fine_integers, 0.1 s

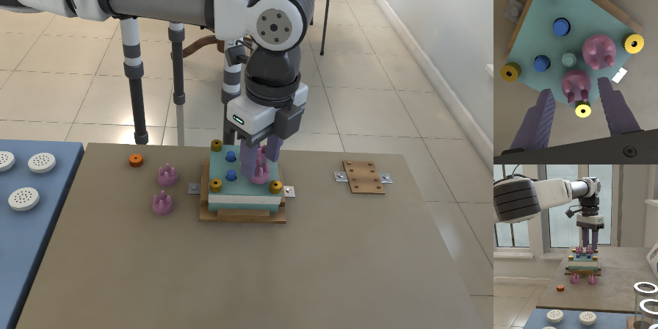R 601 380 91, -1 0 -100, -92 40 1, 44. Base. Camera 1017 473 489, -70 -19 -69, -34 94 8
60081,38013,9119,17136,-26263,-91,4443,0,0,0

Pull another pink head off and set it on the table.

60046,37919,7319,17122,-26275,-92,4443,3,0,0
